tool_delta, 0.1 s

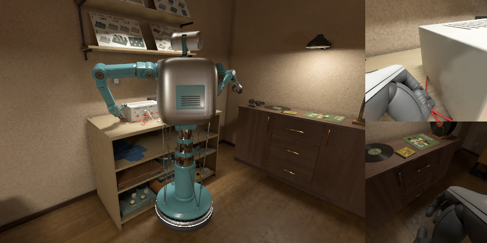R 539 247 1831, -5 85 53, 85 31 -43, 13, tips 17 27 106, 18 67 108, 7 43 74. L -481 444 1476, 45 81 38, 65 0 -76, 0, tips 21 -44 80, 18 -46 124, 6 -44 75. Base. Camera 1276, 0 29 96, 100 -1 0

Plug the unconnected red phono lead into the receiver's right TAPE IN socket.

R500500500t500501500i500500500m500501500 L488489492t500500500i499496501m500500500 B500500500
